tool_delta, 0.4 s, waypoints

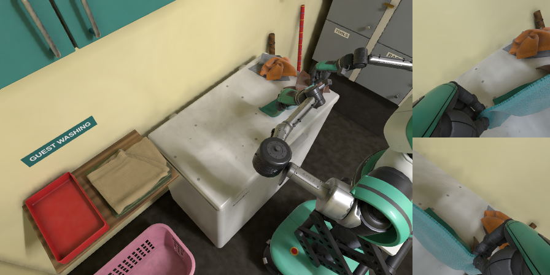R 475 898 908, -13 99 -2, -72 -8 69, 0, tips 17 47 122, 24 55 127, 8 53 126, -12 47 122, -28 49 110. L 319 895 769, 6 99 15, 63 8 -78, 0, tips 18 -49 121, 21 -59 126, 4 -49 123, -12 -48 122, -28 -50 109. Base. Camera 1906, -3 83 56, 100 4 0

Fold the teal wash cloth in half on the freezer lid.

R524530450500502500500t504532479i495473486m498486492r500500500 L486475449501500502500t503470481i498528487m501507496r500500500 B500500500
